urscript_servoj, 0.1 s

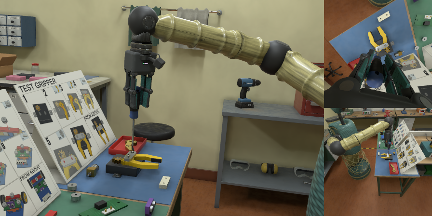R joints 110 15 94 89 105 99 -101, 716 124 221, 7 -1 -100, 8 100 -1, 31. Torso joints 488. Base. Camera -104 725 428, 74 -63 -22, -64 -77 6
servoj([1.9235, 0.2626, 1.6370, 1.5452, 1.8357, 1.7249, -1.7542])
rq_move(185)
set_torso([0.488])
set_base([0.000, 0.000, 0.0000])

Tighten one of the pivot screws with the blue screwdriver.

servoj([1.9148, 0.2670, 1.6439, 1.5480, 1.8313, 1.7290, -1.8682])
rq_move(254)
set_base([0.000, 0.000, -0.0001])
